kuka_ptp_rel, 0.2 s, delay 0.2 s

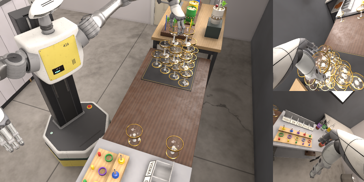R joints 74 108 -47 107 -79 76 -156, 495 -415 402, 0 0 -100, 100 0 0, 104, tips 9 -10 133, 25 112 135, 7 113 135, -11 113 131. L joints 122 128 -105 103 111 -73 -17, 412 666 324, 0 0 -100, -97 26 0, 79, tips 11 -4 134, 25 -98 135, 7 -100 136, -11 -47 60. Torso joints 587. Base. Camera 1100 -405 1043, -48 50 -72, 72 69 0

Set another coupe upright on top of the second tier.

L: PTP_REL {A1 0.14, A2 1.22, A3 -1.06, A4 2.10, A5 -1.51, A6 1.97, A7 0.17}
L: GRIP(64.5)
